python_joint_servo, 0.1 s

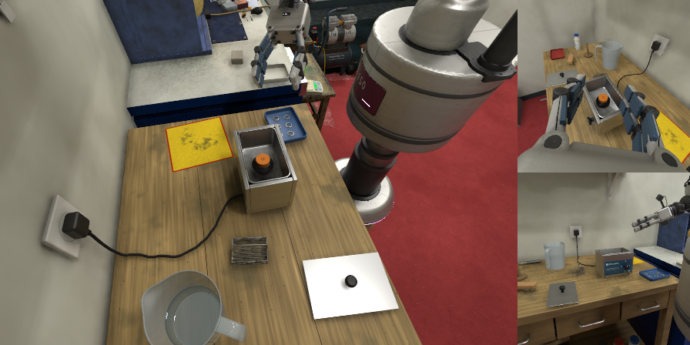R joints 23 37 131 88 65 24, 450 73 259, 41 81 -42, 84 -51 -18, 70. Torso joints 158. Camera 588 541 595, -12 -56 -82, -98 21 0
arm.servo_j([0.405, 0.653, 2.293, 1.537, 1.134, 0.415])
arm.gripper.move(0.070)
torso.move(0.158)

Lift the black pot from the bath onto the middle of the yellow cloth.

arm.servo_j([0.323, 0.620, 2.309, 1.503, 1.002, 0.600])
arm.gripper.move(0.056)
